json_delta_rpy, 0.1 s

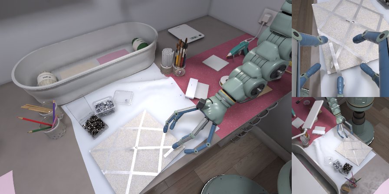R 443 -109 46, 56 45 -69, -8 -80 -59, 91, tips 0 -52 191, 50 -16 192, 31 42 192, -30 41 191, -49 -16 191. Camera 473 138 567, 19 -61 -77, -97 -25 -4

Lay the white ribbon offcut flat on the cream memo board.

{"arm": {"position": {"x": 3.2, "y": -1.8, "z": -0.3}, "rotation": {"roll": 0.0, "pitch": 0.1, "yaw": 0.8}, "grip": 0.51}}
